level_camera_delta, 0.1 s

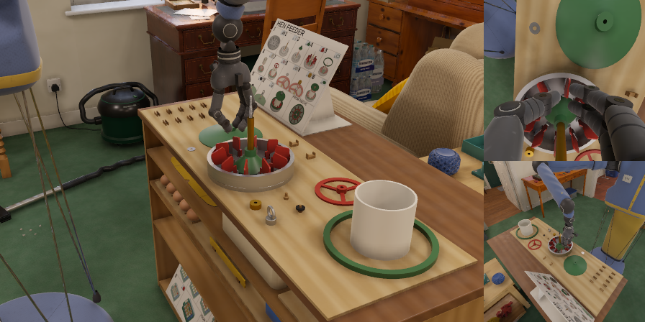R -27 591 1377, 4 100 1, 84 -4 55, 12, tips 0 -18 176, 15 17 178, -15 17 178. Base. Camera 706, 0 46 89, 100 1 0

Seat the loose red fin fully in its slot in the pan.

R484496488495475497501t500500500i500501500m500500500 B500500500
